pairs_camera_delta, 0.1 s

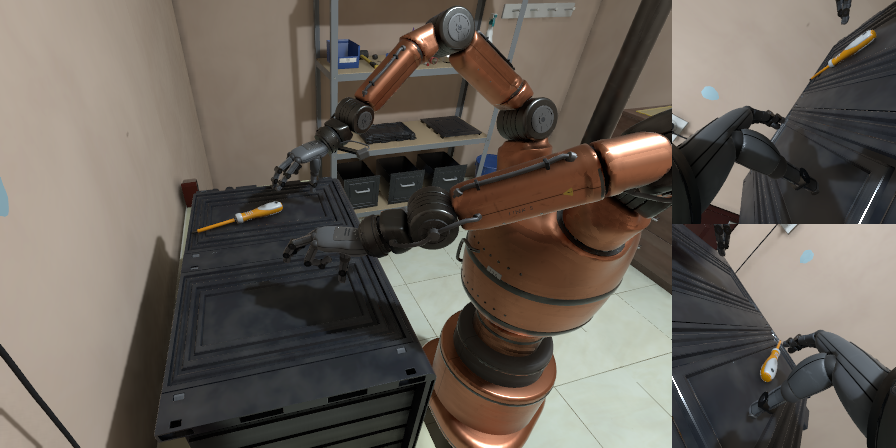R -92 -83 821, -34 88 34, -74 -2 -67, 81, tips 13 -11 103, 20 89 104, 5 90 105, -8 34 56. L -34 73 616, -40 70 58, 90 41 13, 81, tips 13 11 103, 20 -89 104, 5 -89 105, -9 -33 55. Camera 788, 1 -81 -59

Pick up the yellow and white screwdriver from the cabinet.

R: position x=-6 y=+18 z=+10 rotation rx=-0.2 ry=-0.2 rz=+0.2 thumb thumb_x=+0 thumb_y=+0 thumb_z=+0 index index_x=+0 index_y=+0 index_z=+0 middle middle_x=+0 middle_y=+0 middle_z=+0 ring ring_x=+0 ring_y=+0 ring_z=+0 | L: position x=-4 y=+14 z=+9 rotation rx=-0.1 ry=-0.1 rz=+0.5 thumb thumb_x=+0 thumb_y=+0 thumb_z=+0 index index_x=+0 index_y=+0 index_z=+0 middle middle_x=+0 middle_y=+0 middle_z=+0 ring ring_x=+0 ring_y=+0 ring_z=+0
